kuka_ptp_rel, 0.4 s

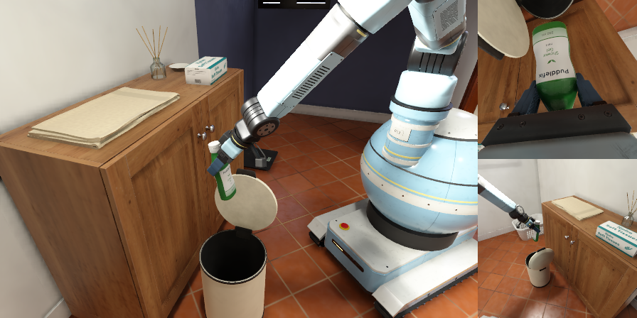R joints -28 59 -39 105 7 4 57, 871 -107 714, 36 -47 -81, 79 61 0, 66. Camera 1135 608 1185, -36 -78 -51, -91 43 -1

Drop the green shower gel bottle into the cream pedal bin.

PTP_REL {A1 1.42, A2 7.90, A3 4.42, A4 -3.66, A5 2.79, A6 -2.69, A7 1.49}
GRIP(59.9)
